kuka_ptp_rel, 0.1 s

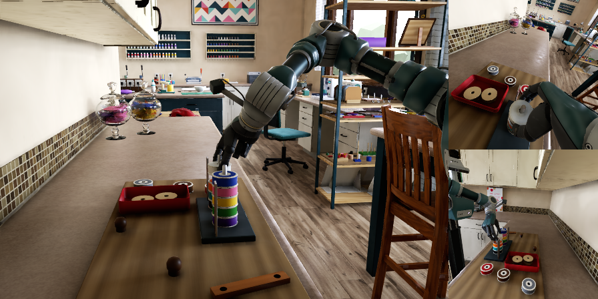R joints 120 29 -121 110 -107 90 -21, 570 -115 130, 38 12 -92, 28 -96 -1, 49, tips 15 13 124, 24 77 125, 6 78 125, -10 42 56, -22 42 51. Torso joints 684. Base. Camera 373 746 366, 21 -95 -22, -98 -21 0

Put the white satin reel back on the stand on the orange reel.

PTP_REL {A1 -0.59, A2 -0.04, A3 -0.31, A4 0.06, A5 -0.60, A6 -0.26, A7 0.48}
GRIP(34.1)
